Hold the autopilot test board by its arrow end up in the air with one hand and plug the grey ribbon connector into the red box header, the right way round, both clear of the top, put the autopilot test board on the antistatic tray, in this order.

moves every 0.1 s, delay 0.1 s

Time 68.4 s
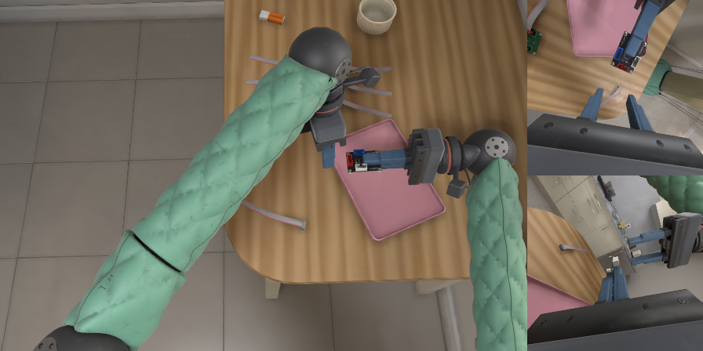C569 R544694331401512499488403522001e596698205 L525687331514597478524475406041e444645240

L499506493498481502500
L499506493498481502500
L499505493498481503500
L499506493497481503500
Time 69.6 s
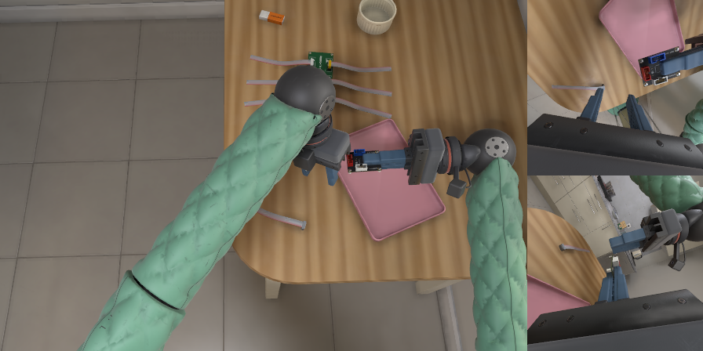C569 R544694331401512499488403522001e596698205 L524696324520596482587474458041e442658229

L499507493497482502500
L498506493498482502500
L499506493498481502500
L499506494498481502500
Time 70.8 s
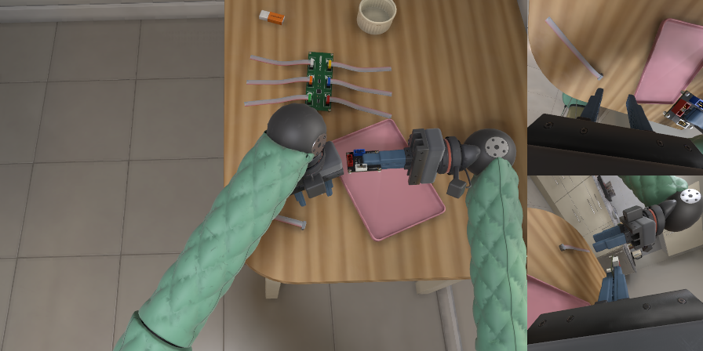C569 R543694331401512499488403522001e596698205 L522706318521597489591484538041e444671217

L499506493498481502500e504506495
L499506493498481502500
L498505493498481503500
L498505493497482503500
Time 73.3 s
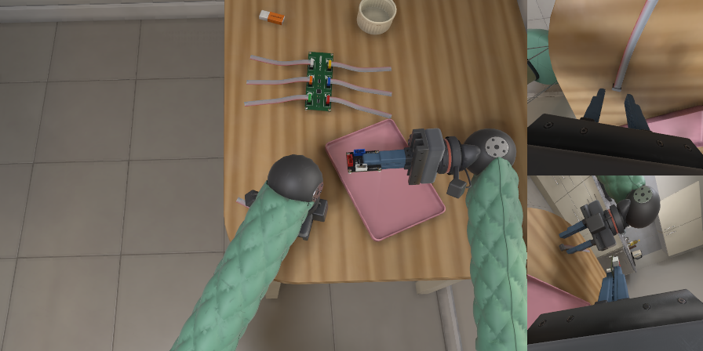C569 R544694331401512499488403522001e596698205 L520727310517598495529500596035e452686201

L499506499
L500503499
hold
hold
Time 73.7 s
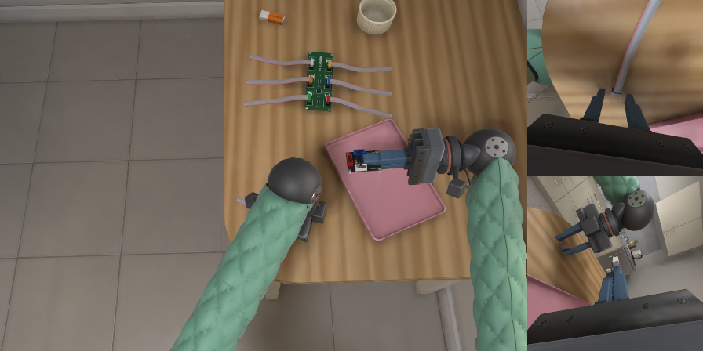C569 R544694331401512499488403522001e596698205 L520729310517598495529500596035e452686201

hold
L500499499
L501499500500500500480
hold
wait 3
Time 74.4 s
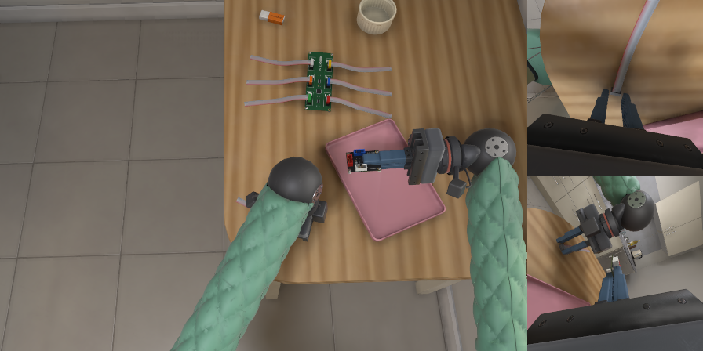C569 R544694331401512499488403522001e596698205 L520729311517598495529500596016e452686201

hold
L500498499500500500492
L500498499500500500492
L500498499500500500492
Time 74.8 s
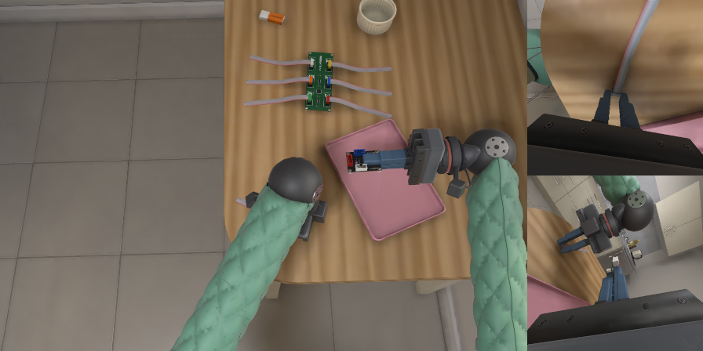C569 R544694331401512499488403522001e596698205 L520729311517598495529500596016e452686201

L499493499
L500486499
L500475499
L501466500
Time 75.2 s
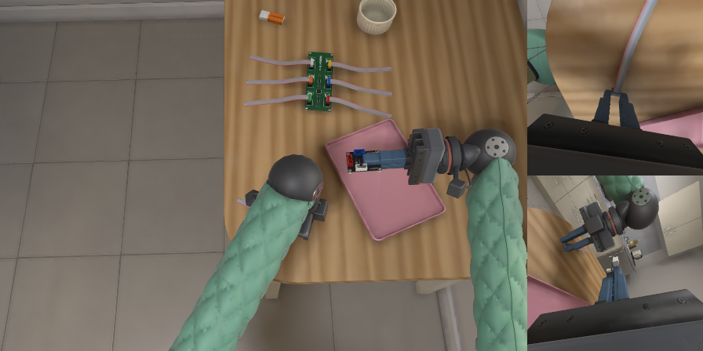C569 R544694331401512499488403522001e596698205 L520724311517598495529500596016e452685202

L502460505498498498500
L505458511496496497500
L509456520494493495500e518482533
L513456525492491494500e515474540
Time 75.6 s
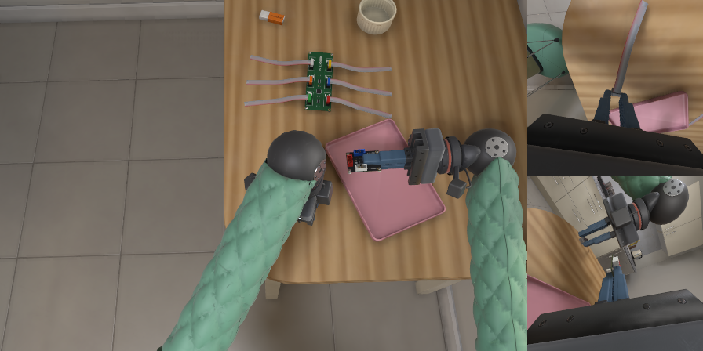C569 R543694331401512499488403522001e596698205 L522707316521597491523504597016e455681210

L514457528491490494500e503464546
L513456528491490494500e493455548
L512457527492490493500e495456544
L513458526492490493500e500457539
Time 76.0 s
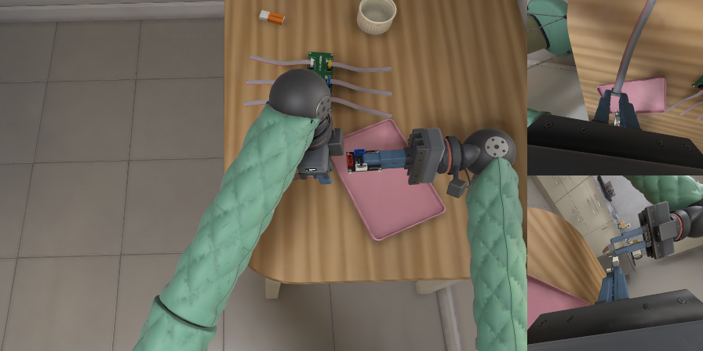C569 R544694331401512499488403522001e596698205 L528690328531593483510515598016e454666227

L515470520494492494500e508469530
L516484512496494496500
L517500503
L517508499499499499500
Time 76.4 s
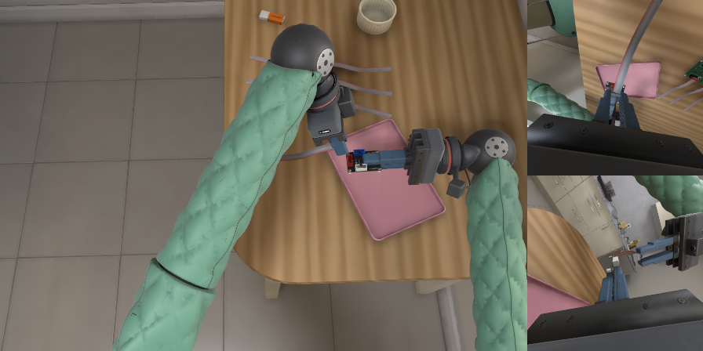C569 R544694331401512499488403522001e596698205 L534683334538590479503522598016e458659234

L511512496
L507509496
L503506497
L501503498
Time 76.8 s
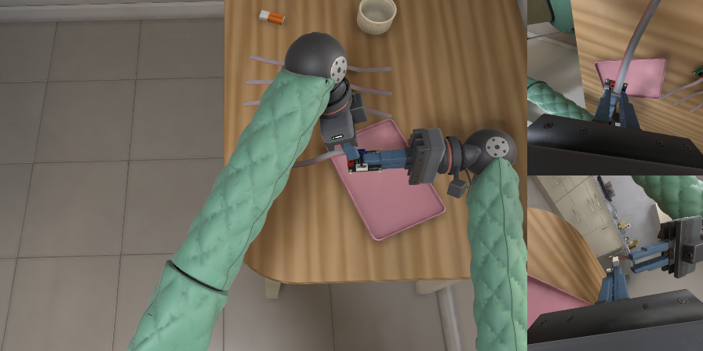C569 R544694331401512499488403522001e596698205 L538687333539590479503522598016e460660233

hold
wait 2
L500499498
L500499498500499500500
L500500498
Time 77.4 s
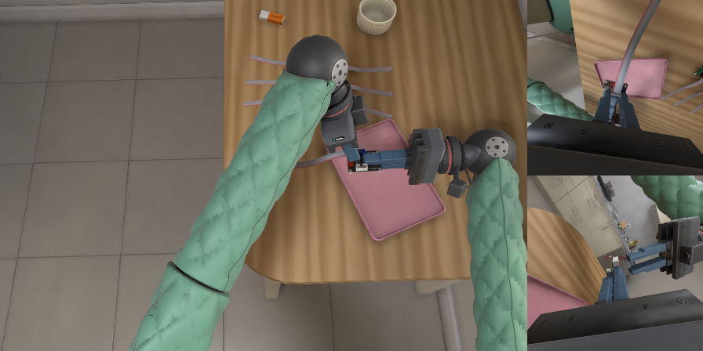C569 R544694331401512499488403522001e596698205 L539688333539590479502522598016e460661233

L500500498
L500501497
hold
L500500498
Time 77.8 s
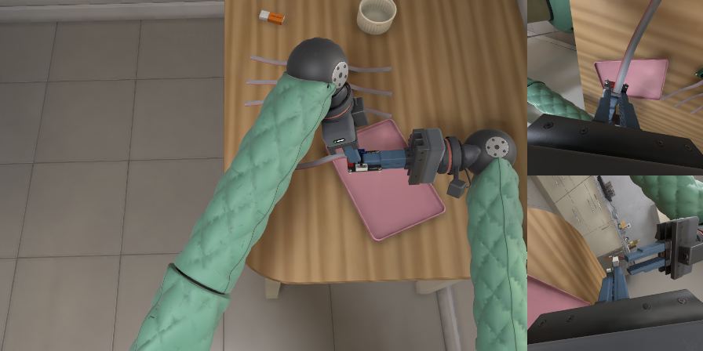C569 R544694331401512499488403522001e596698205 L539689332539590479502522598016e460661232

L500500499
hold
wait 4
L500500498
L500501497
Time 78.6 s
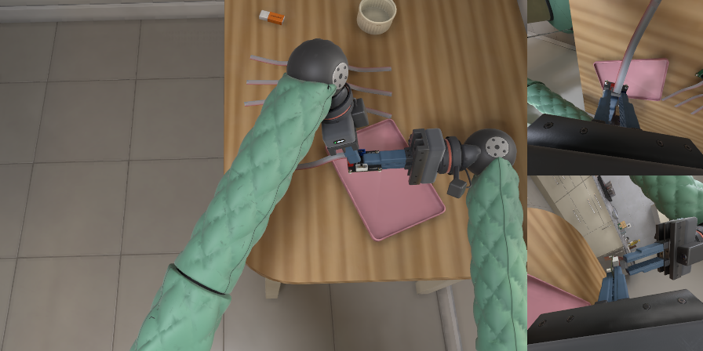C569 R544694331401512499488403522001e596698205 L539689333539590479502522598016e460661232

L500503497
L500505497
L501507497
L501508496
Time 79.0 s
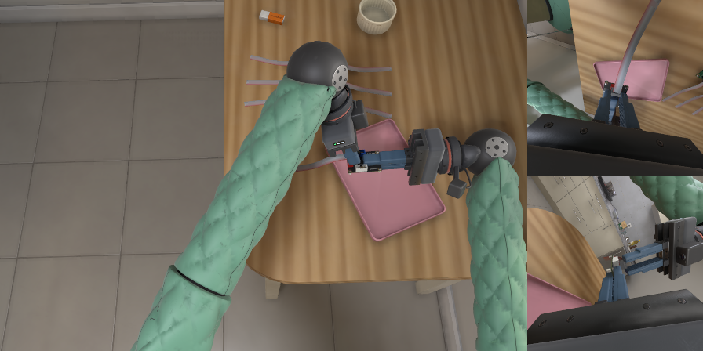C569 R544694331401513499487403522001e597698205 L539690332539590479502522598016e460662232

L501509496
L501510496
L501509496500500501500
L501508496
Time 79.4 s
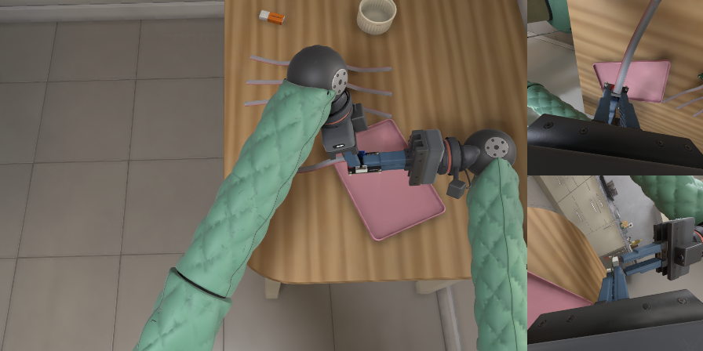C569 R544695331401514499486404522001e597698205 L539692332539590479502522598016e461663231

L501506497
L501506497
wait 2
L500503497
L500501498
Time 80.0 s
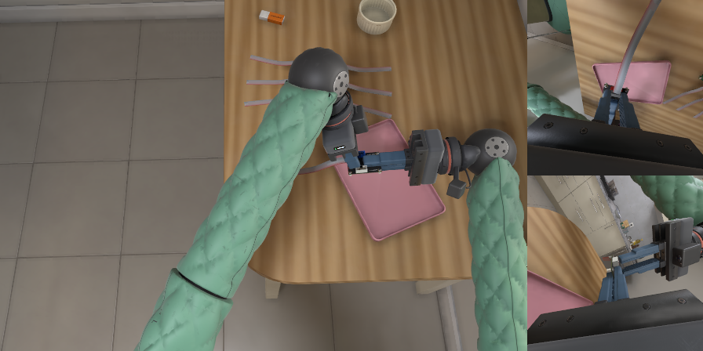C569 R544695331401515498485404522001e597698205 L539693332538590479502522598016e461663231

R498493500 L500498499
L500495499
L499494500
L499494500
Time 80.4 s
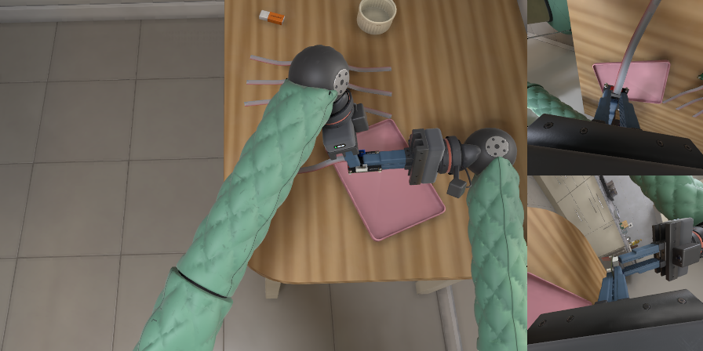C569 R544694331401514499486403522001e597698205 L539691332538590479502522598016e461662232

hold
hold
hold
R499499498500500500513
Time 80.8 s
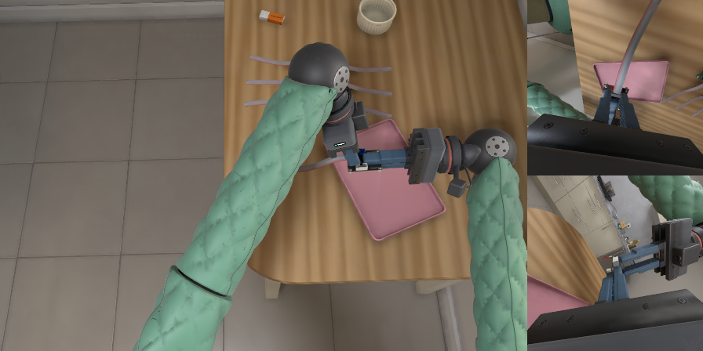C569 R544693331401512499488403522001e596698205 L539691332538590479502522598016e461662232

hold
hold
hold
R503498499
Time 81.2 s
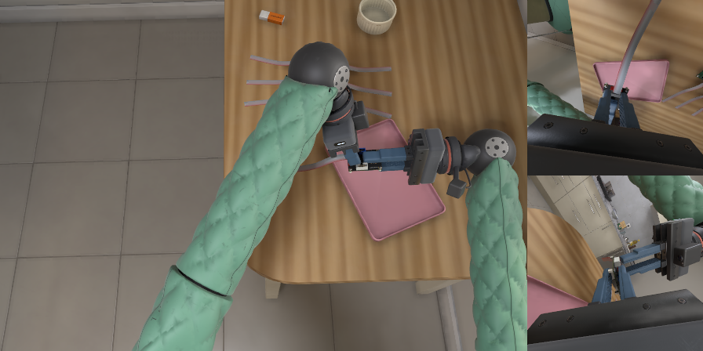C569 R543693331401512499488403522014e596698205 L539691332538590479502522598016e461662232

R508497499
R517496499
R527494498
R531492493 L501499499501500500500
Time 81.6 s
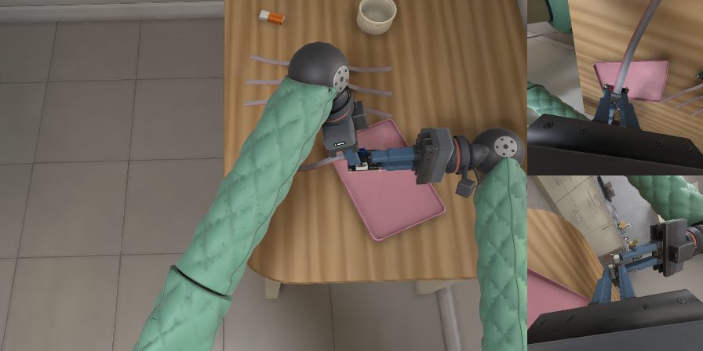C569 R550692331401512499488403522014e600698205 L539691332538590479502522598016e461662232

R528489484e511502496 L504502500
R519486472e505506486 L510508502504500502500
R510484463e502509477 L519517506507499504500
R504486463e501509477 L527525509510499506500
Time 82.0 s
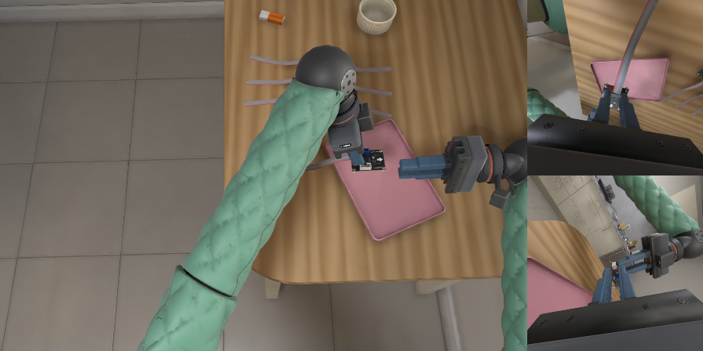C569 R559688321401512499488403522014e603702197 L543695334536592484501517599016e463662232

R502489471e500506485 L533531511512499507500
R500493484e499502495 L533533511512499507500
R500497493 L529535509509499505500
R499498498 L524534505506500503500e525499504
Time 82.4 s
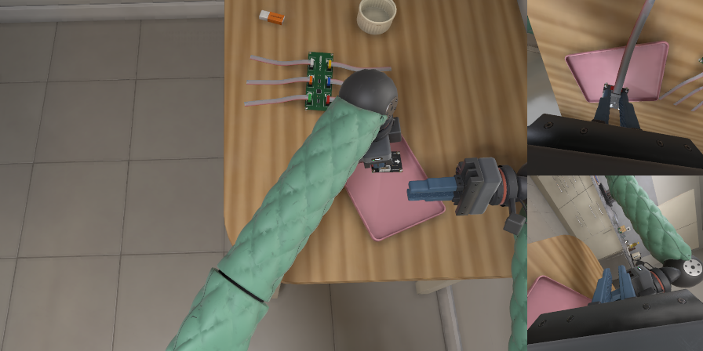C569 R560685313401512499488403522014e603704190 L557709338527596498499503600016e473664233

L519533501e523499503
L513528500
L510524498
L506517498
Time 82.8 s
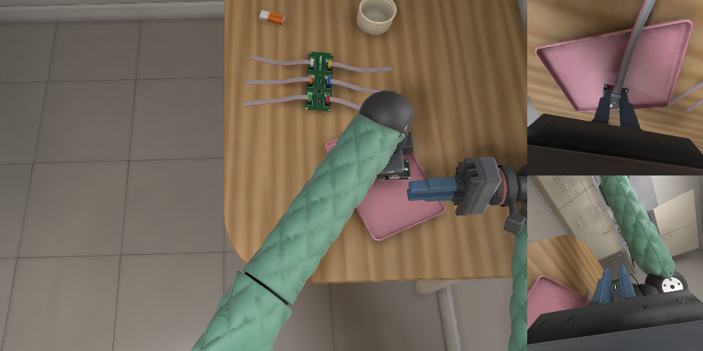C569 R560685313401512499488403522014e603704190 L564722339526597500499500600016e480665232

L502511498
L500506499
L500503499
L499501499
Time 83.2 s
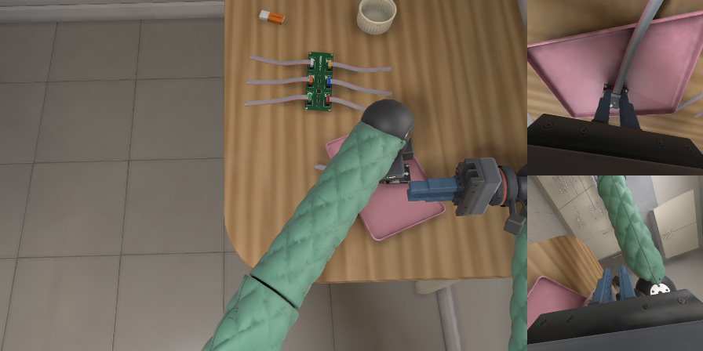C569 R560685313401512499488403522014e603704190 L564726339526597500499500600016e481666232

hold
hold
L499500498500500500519
hold
hold
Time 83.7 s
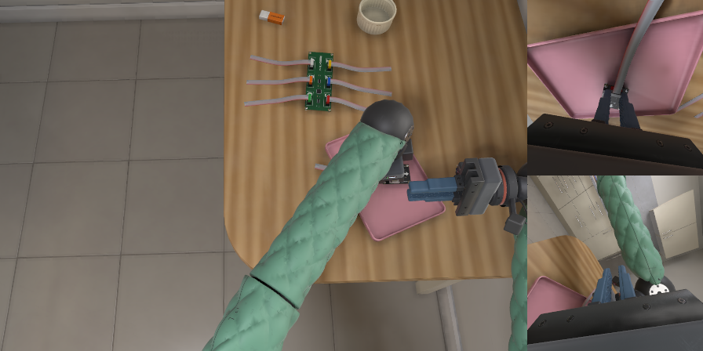C569 R560685313401512499488403522014e603704190 L564726339526597500499500600030e481666232

hold
L500495499
L500491499
L499483499
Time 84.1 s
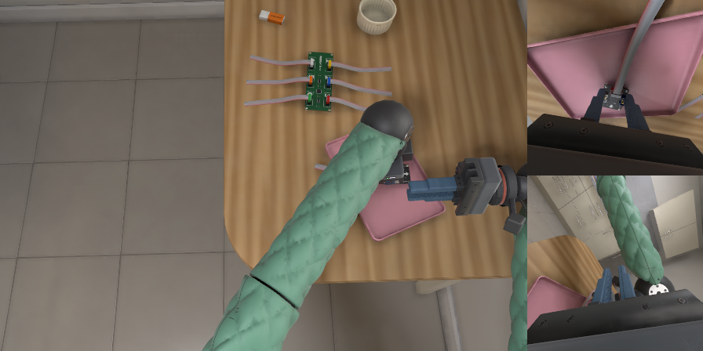C569 R560685313401512499488403522014e603704190 L564726339526597500499500600035e481666232

L498474498
L498465499e497489510
L497457499e495486512
L495452500e495485512
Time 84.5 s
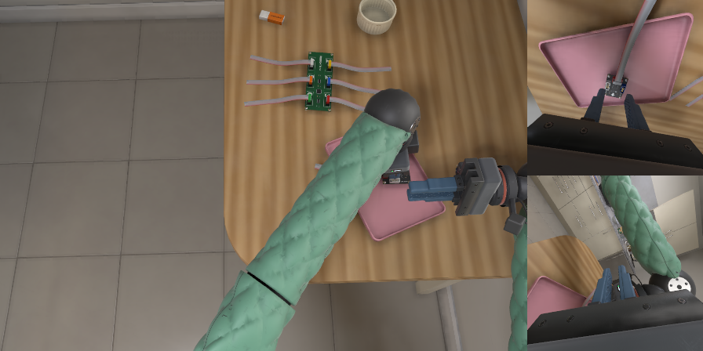C569 R560685313401512499488403522014e603704190 L564713339526597500499500600035e478663234

L495451499e497486511
L497458498e499487511
L498468498
L498481499
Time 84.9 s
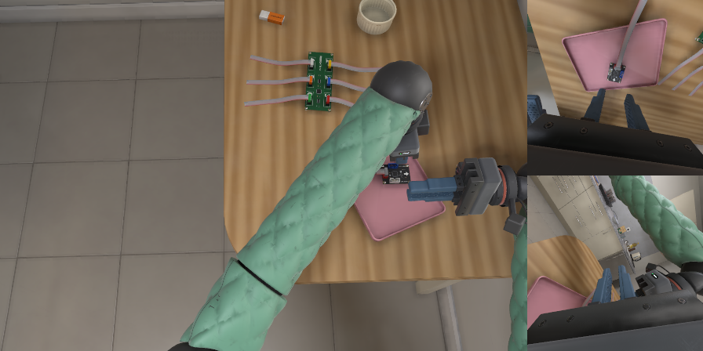C569 R560685313401512499488403522014e603704190 L563696339526597500499500600035e475660237

L498492499
hold
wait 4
L499499498
hold
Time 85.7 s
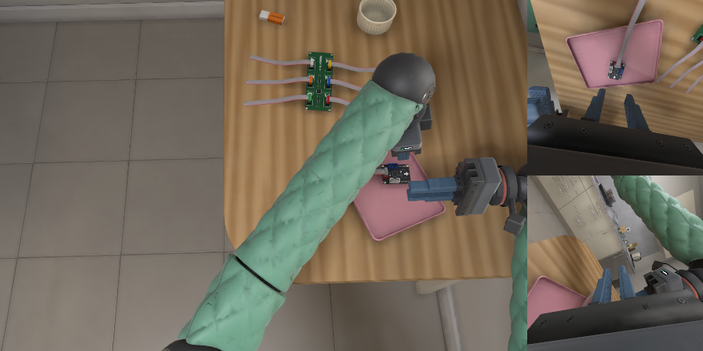C569 R560685313401512499488403522014e603704190 L562694339526597500499500600035e474659237

hold
hold
hold
hold
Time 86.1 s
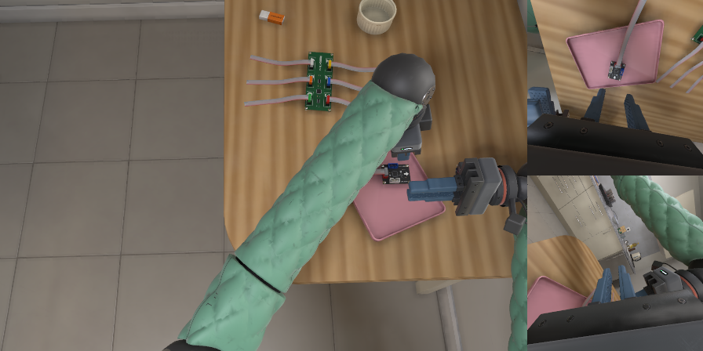C569 R560685313401512499488403522014e603704190 L562694339526597500499500600035e474659237

hold
hold
hold
hold
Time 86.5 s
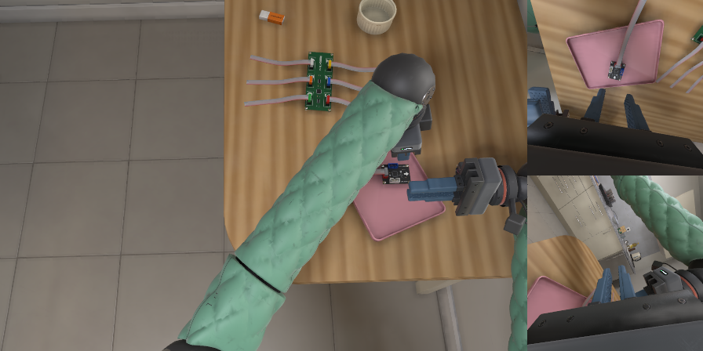C569 R560685313401512499488403522014e603704190 L562694339526597500499500600035e474659237

done
